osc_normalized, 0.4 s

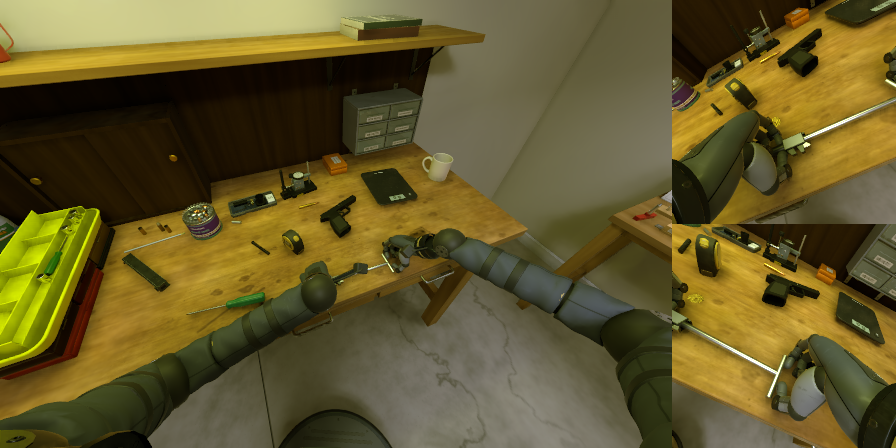R 565 -139 -3, -10 23 -97, 90 43 1, 11, tips 17 28 107, 17 65 108, 7 43 74, -10 40 66, -21 39 60. L 478 45 -5, 11 -20 -97, -89 -45 -1, 0, tips 16 -38 104, 18 -61 106, 6 -45 63, -10 -43 56, -22 -42 51. Head 3 46. Camera 130 4 615, 69 4 -72, 5 -100 0

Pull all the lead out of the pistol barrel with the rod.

[-0.060, 0.119, -0.001, 0.003, 0.007, 0.005, 0.81, 0.001, 0.006, -0.006, 0.000, 0.000, 0.000, 0.000, 0.000, 0.000, 0.000, 0.000, 0.000, 0.000, 0.000, 0.000, 0.000, 0.003, 0.001, 0.000, 0.000, 0.000, 1.00, 0.000, 0.000, 0.000, 0.000, 0.000, 0.000, 0.000, 0.000, 0.000, 0.000, 0.000, 0.000, 0.000, 0.000, 0.000, 0.000, 0.000]
